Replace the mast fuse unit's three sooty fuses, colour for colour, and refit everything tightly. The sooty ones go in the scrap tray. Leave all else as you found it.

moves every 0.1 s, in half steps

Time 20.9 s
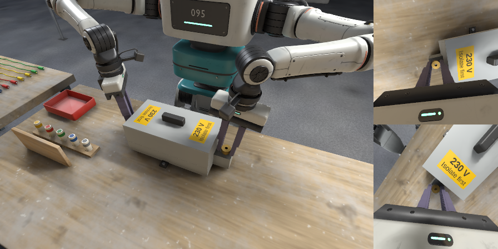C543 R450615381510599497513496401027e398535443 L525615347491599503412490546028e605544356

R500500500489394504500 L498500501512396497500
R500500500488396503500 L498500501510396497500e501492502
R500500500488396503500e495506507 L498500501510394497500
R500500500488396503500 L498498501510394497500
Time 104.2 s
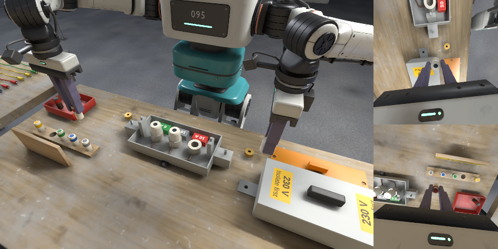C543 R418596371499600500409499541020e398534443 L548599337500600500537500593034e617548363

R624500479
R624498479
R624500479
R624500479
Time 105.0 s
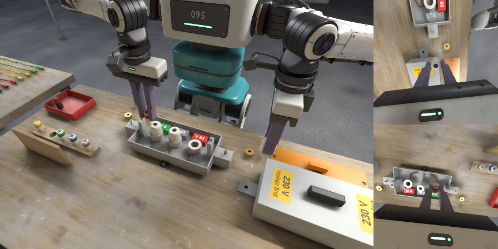C543 R473596362500600501409499541020e423529418 L548599337500600500537500593034e617548363

R624500479e589500451
R620504480e592500459
R597526484
R569548488
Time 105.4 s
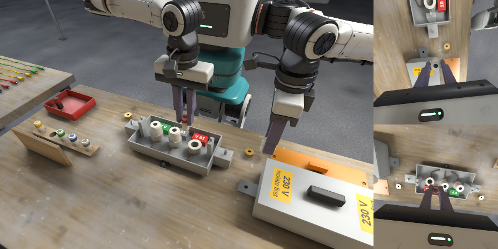C543 R496597358500600501409499541020e443530409 L548599337500600500537500593034e617548363

R535552493
R510542497
R500524500
hold
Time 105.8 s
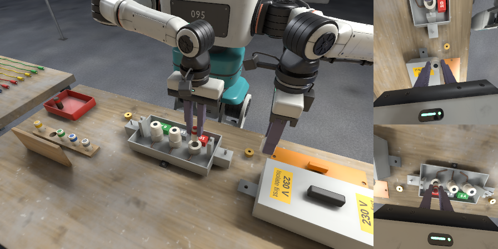C543 R502607357500600500409500541020e446535407 L548599337500600500537500593034e617548363

hold
hold
hold
R500514500
R500528500
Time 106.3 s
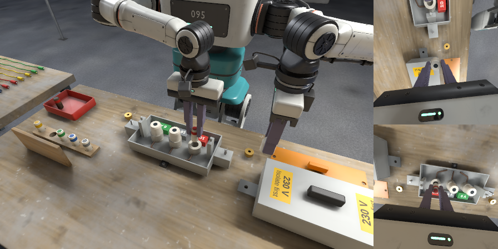C543 R502607357500600500409500541020e446536406 L548599337500600500537500593034e617548363

R500530500
R500524500
R501522502
R501522502
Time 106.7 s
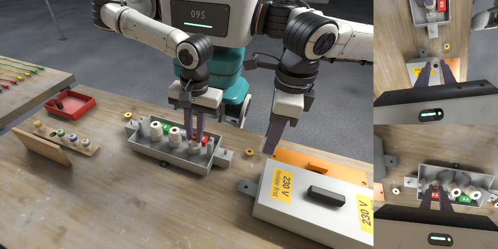C543 R502613357500600500409500541020e446539406 L548599337500600500537500593034e617548363

R500520500
R500518500
R500510500
hold
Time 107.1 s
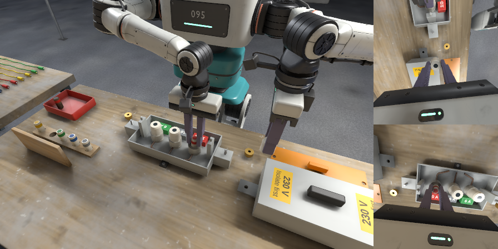C543 R502618357500600500409500541020e446540406 L548599337500600500537500593034e617548363

R500502500
hold
R500502500500500500516
hold
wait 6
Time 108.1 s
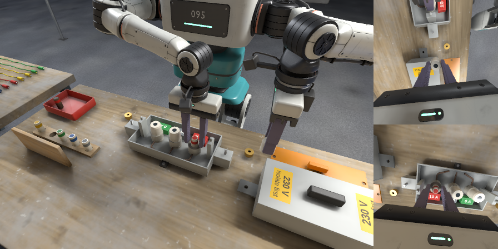C543 R502618357500600500409500541036e446540406 L548599337500600500537500593034e617548363

R500498500
R500482500
R500462500
R495436503
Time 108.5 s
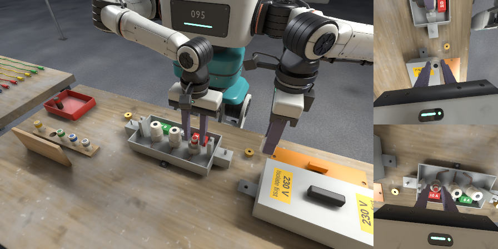C543 R502614357500600500409500541036e446539406 L548599337500600500537500593034e617548363

R483422507 L497500502
R450438522 L476500511
R415466537 L448500523
R395488546 L417500536
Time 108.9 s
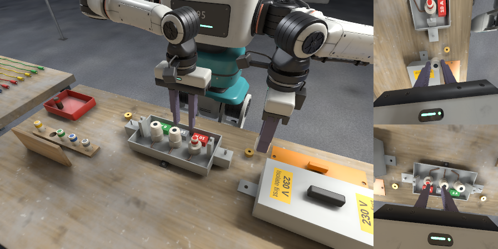C543 R495602361500600500409500541036e435532411 L545599338500600500537500593034e613548360

R392498548e403490556 L396500548
R393500550e408490565 L388502553
R393500550 L387502551e402486466
R393500550 L393500547
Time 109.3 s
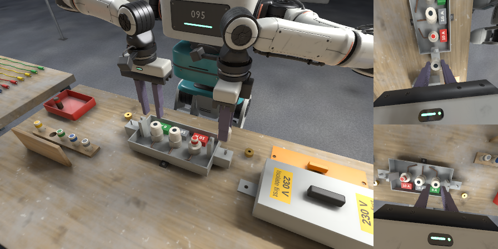C543 R469601373500600499409501541036e414530425 L519600350501600500537500593034e593546352

R393500550 L407500542
R393500550 L431502533
R393502547 L455500521
R403502544 L478500510
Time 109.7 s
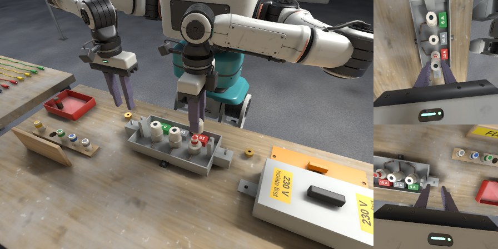C543 R445601383500600499409501541036e399533443 L503600357501600500537500593034e577545349

R416500539e465506568
R438500529
R460498518
R480500509
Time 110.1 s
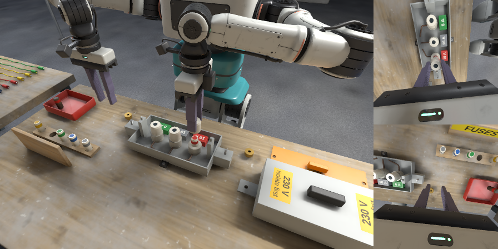C543 R431601389500600500409501541036e393535455 L503600358500600500537500593034e576545349

hold
hold
hold
L502524499
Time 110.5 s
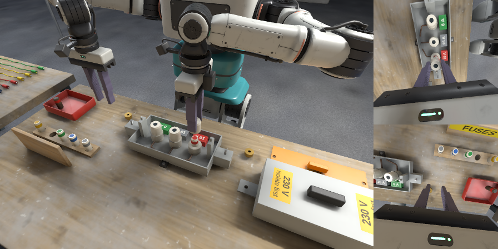C543 R430601390500600500409500541036e393535455 L503600358500600500537500593034e576545349

L501548497
L502556499
L500548500
L500534500
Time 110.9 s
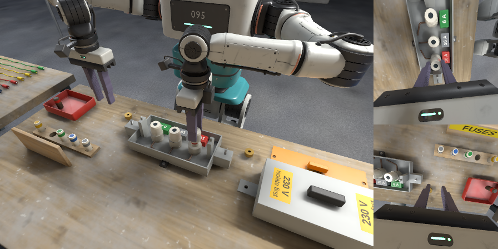C543 R430601390500600500409500541036e393535455 L503610357500600500537500593034e577550349

L500524500
L500512500
hold
hold
